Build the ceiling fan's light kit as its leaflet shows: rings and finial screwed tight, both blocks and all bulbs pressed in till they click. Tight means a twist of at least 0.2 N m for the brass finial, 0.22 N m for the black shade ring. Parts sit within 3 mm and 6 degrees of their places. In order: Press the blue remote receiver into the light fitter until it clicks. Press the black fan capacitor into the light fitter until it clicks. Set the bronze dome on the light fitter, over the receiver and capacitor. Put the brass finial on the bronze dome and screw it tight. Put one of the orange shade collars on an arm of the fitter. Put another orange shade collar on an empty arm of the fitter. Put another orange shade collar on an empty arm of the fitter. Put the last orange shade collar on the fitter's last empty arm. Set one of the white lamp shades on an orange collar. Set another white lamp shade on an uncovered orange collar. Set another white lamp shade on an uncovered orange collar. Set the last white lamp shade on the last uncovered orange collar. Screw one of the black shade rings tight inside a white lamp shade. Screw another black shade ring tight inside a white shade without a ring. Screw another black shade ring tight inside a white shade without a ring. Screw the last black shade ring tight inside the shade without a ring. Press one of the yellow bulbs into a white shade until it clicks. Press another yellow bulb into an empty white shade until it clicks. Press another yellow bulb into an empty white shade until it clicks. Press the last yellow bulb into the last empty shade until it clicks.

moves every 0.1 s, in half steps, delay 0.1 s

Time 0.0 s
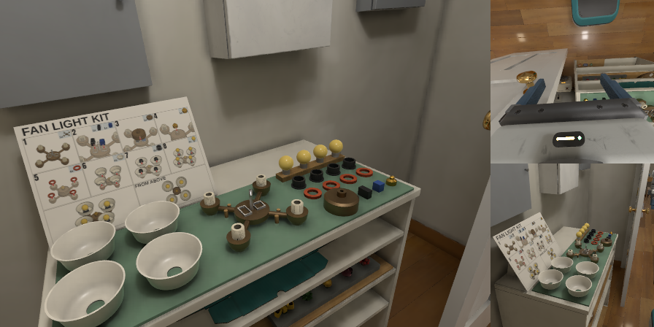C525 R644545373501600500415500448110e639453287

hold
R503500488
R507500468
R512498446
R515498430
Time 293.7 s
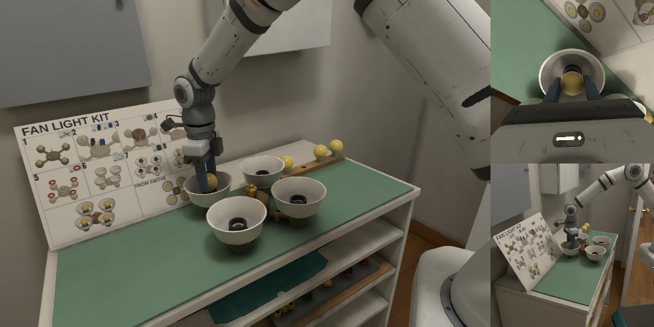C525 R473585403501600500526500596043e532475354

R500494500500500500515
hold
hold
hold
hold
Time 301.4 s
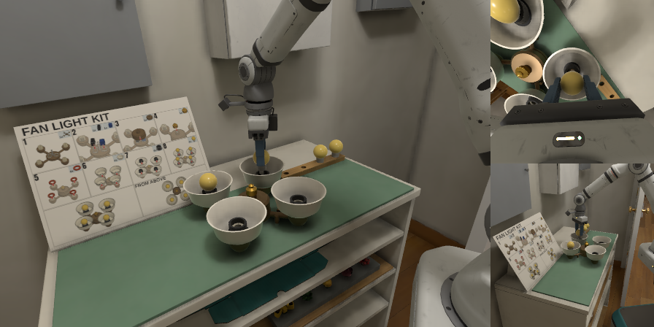C525 R507580422500600500512500599043e550468359

R500512500
R500514500
R500510500
hold
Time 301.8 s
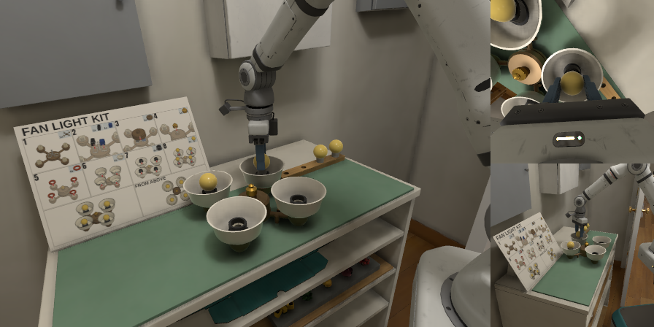C525 R507583422500600500512500599043e550469360

hold
R502508501
R502514501
R500516500
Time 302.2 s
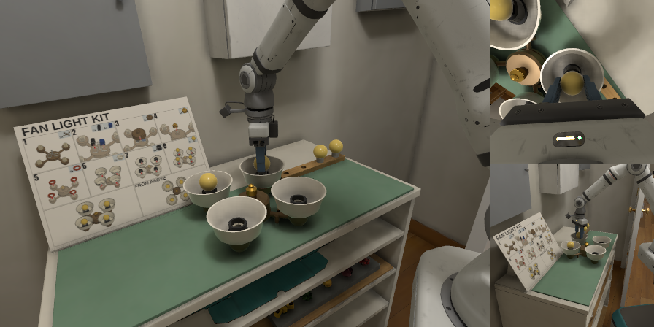C525 R507584422500600500512500599043e549469361

R500514500
R500520500
R500524500
R500524500
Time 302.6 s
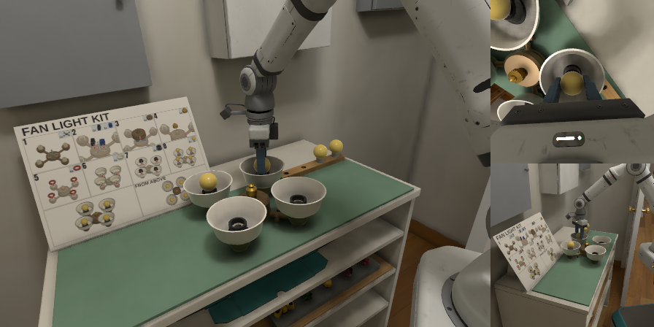C525 R507585422500600500512500599043e549470361

hold
hold
R500516500
R500510500
R500502500
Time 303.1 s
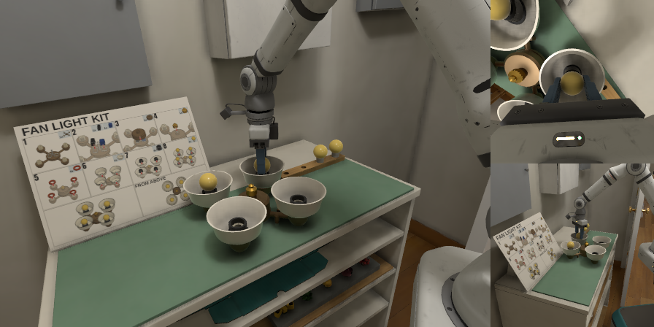C525 R507585422500600500512500599043e549470361

R500496500
R500494500
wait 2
R500494500502500501515
hold
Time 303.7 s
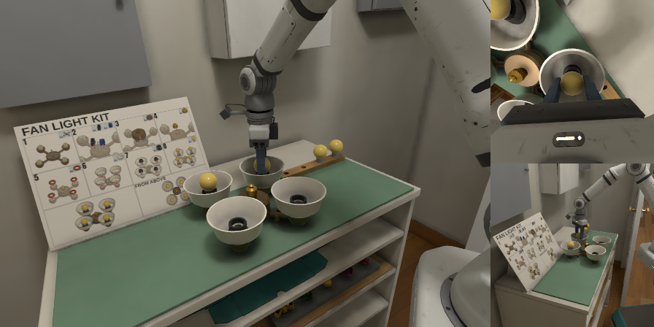C525 R507585422500600500512500599043e549470361

hold
hold
hold
hold
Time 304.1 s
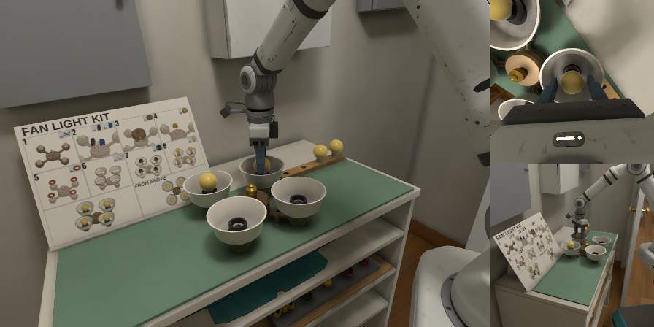C525 R507584422500600500512500599058e549469361

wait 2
R500472500
R504444502
R520426513
R541430531
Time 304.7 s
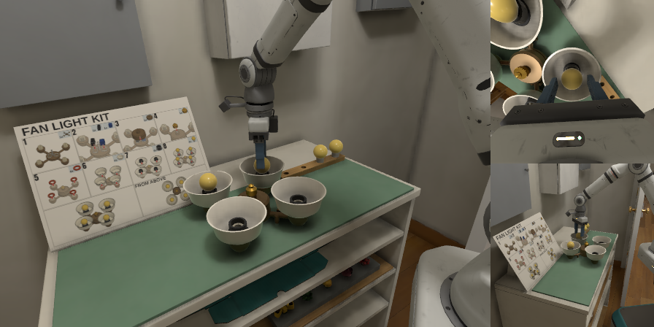C525 R507578422500600500512500599058e551467358

R568460554
R587494570
R599518578
R601524579499500497500
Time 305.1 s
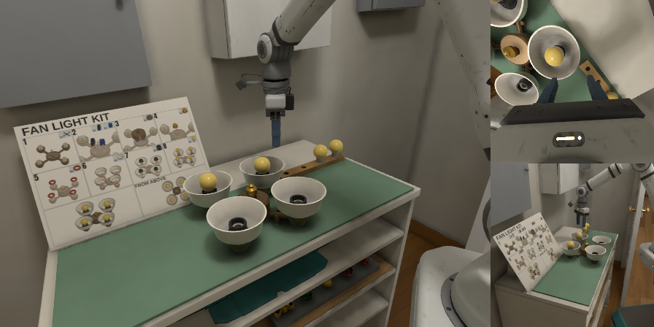C525 R520569432500600500512500599058e558466360

R600524576
R597526577
R595532574
R587536566
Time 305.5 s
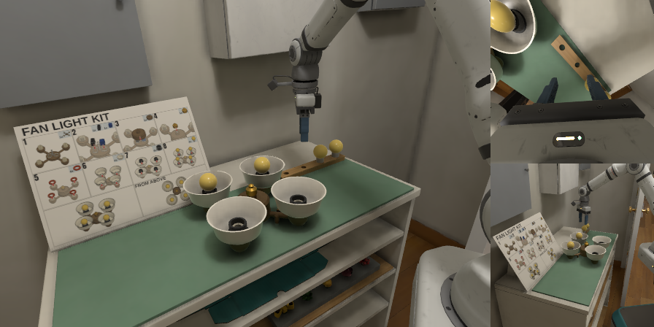C525 R542575449500600499512501599058e565471371

R559538545
R527538523
R507526505
R502512501
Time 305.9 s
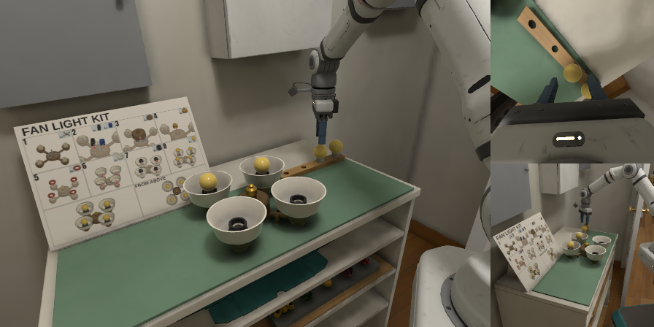C525 R555583459500600499512501599058e570478380

hold
R500502500
hold
hold
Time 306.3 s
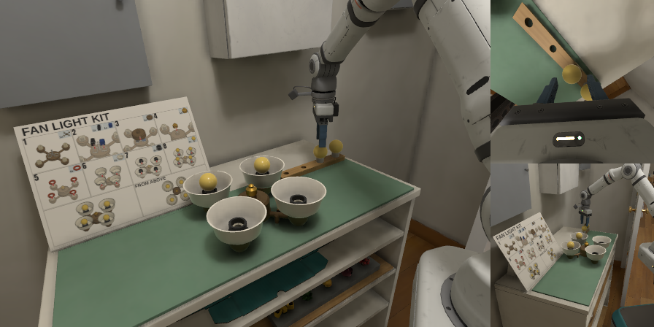C525 R555584459501600500512500599058e570478381

hold
R499520497
R499542497
R500548500499500502500
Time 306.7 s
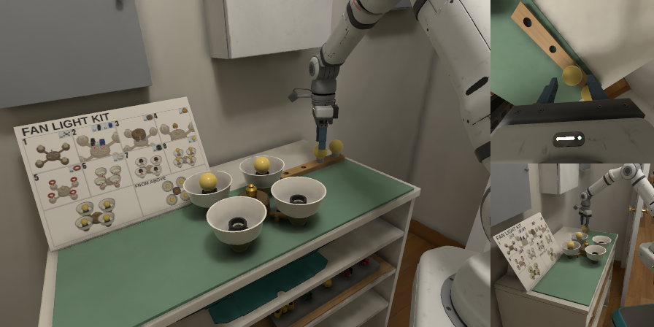C525 R555587458501600500512500599058e570479381

R500540500
R500522500
R500508500
hold
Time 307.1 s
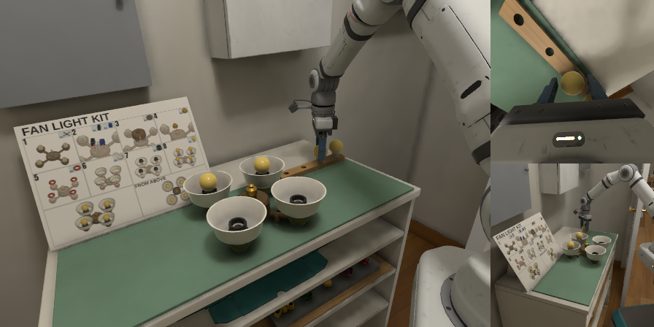C525 R555595459500600499512501599058e569482384

hold
R500498500502500501460
R500498500502500501460
R501498498500500500460
hold
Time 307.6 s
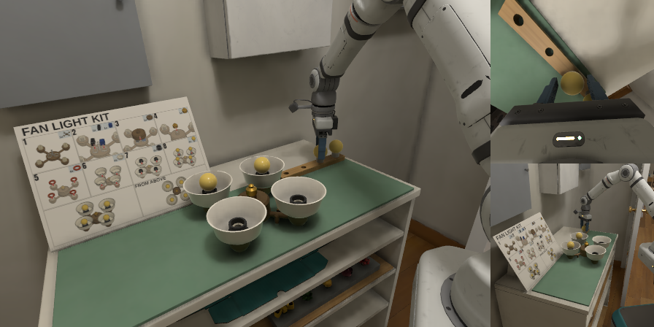C525 R555594459499600500512500599052e569482384

R500500500500500500460
R500500500500500500490
R500500500500500500490
R500500500500500500490
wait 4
R500474500
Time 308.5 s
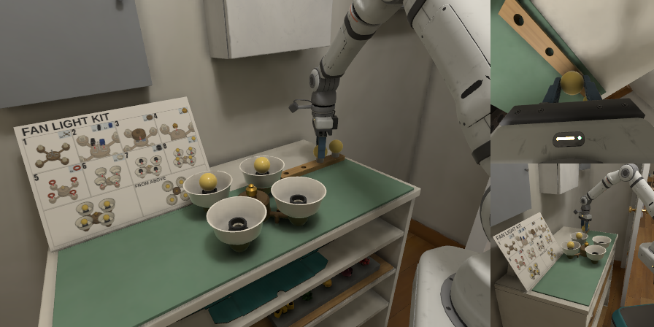C525 R555594459500600500512500599043e569482384

R498446495
R490426472
R478422445
R467434420
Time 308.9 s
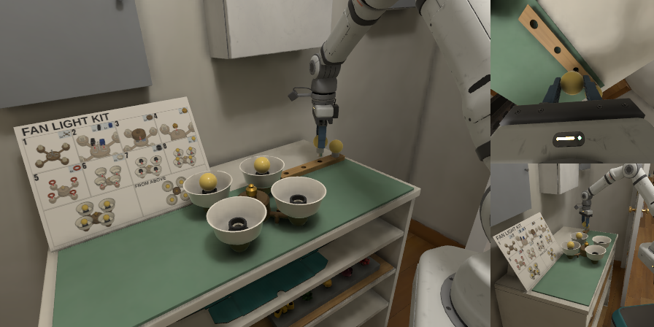C525 R554583455499600500512500599043e570477379

R460452402498498499500
R457464394
R454468389498498499500
R454468389
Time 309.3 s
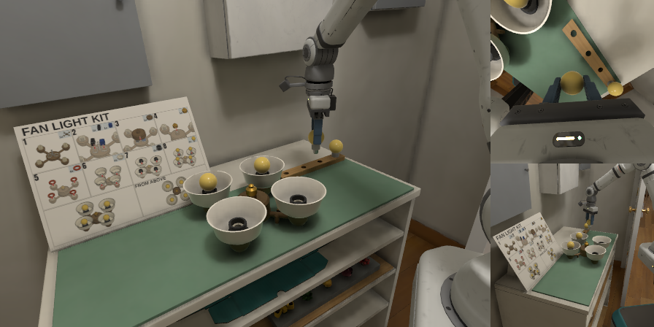C525 R545572434500600500511500599043e568464361

R454468389499498502500
R454470391
R456472390497498501500
R455482391
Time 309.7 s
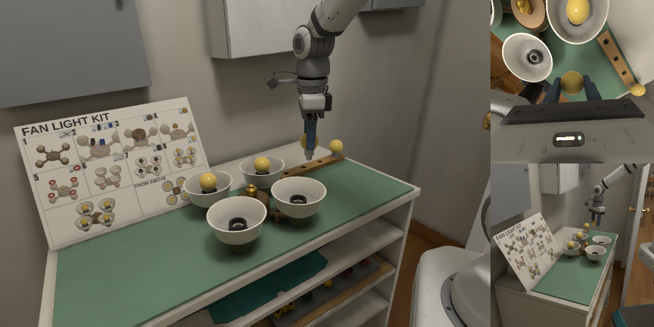C525 R535566410500600501510499600043e569456343

R458498397498498499500
R464530417
R473556441497498501500
R485554469
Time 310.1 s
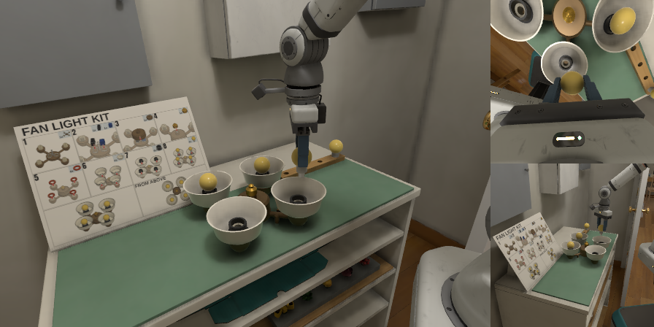C525 R527569390500600500509500600043e571453331

R494536489
R499522497
R500516500
R500512500
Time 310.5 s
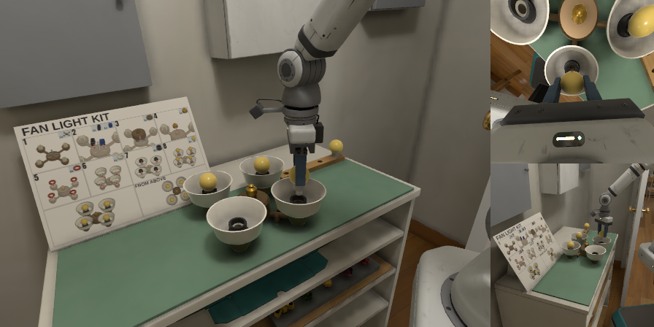C525 R526576387500600499508501600043e567454333

R500508500
hold
hold
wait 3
R498510499503500499500
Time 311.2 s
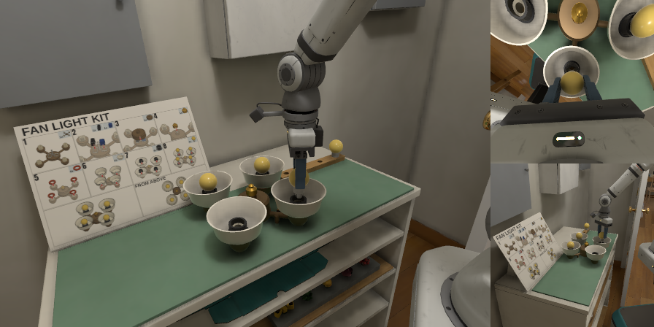C525 R526577387500600499508501600043e566454335

R496518498
R496516498
R500508500
R500510500
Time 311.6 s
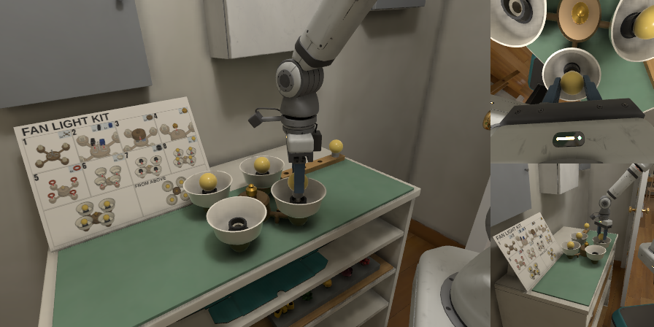C525 R525580387500600501508499600043e565455336

R500514500
R500512500
hold
hold
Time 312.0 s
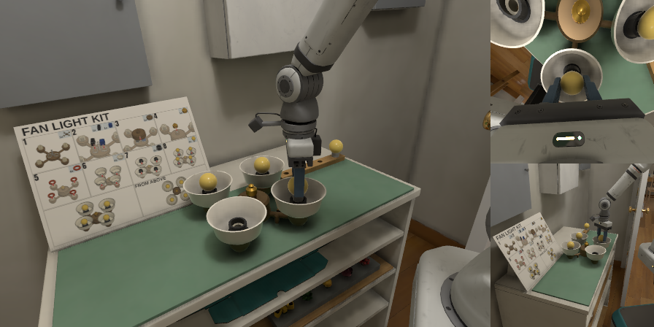C525 R525583387500600500508500600043e564456337

hold
R500506500
R500514500
R500516500
